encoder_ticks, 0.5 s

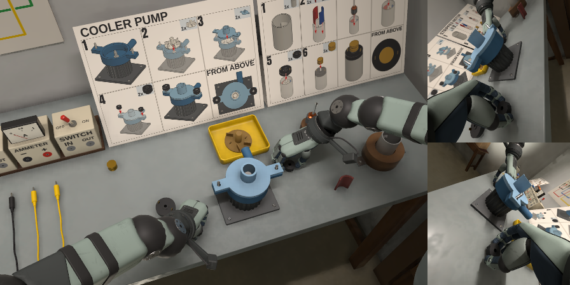R joints 116 20 37 80 6 -39 -88, 551 -68 19, -1 0 -100, 9 100 0, 24, tips 13 20 105, 18 57 105, 4 57 105, -10 55 102. L joints 133 52 36 133 32 16 -54, 433 177 18, 0 0 -100, -86 52 -1, 24, tips 13 -20 105, 17 -56 106, 4 -56 106, -10 -56 102. Torso joints 631. Base. Camera 83 206 863, 55 -10 -83, -19 -98 0
3368,2273,2472,2961,2118,1603,1043,24,13,20,105,18,57,105,4,57,105,-10,55,102,3567,2645,2457,3558,2407,2232,1439,24,13,-20,105,17,-56,106,4,-56,106,-10,-56,102,631,0,0,2048

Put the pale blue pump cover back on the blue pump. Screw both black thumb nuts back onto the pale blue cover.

3393,2273,2475,2968,2131,1593,1056,6,14,36,100,17,49,104,4,53,103,-10,51,102,3604,2647,2462,3565,2430,2204,1459,6,15,-38,99,17,-45,102,4,-52,103,-10,-49,102,632,0,0,2048
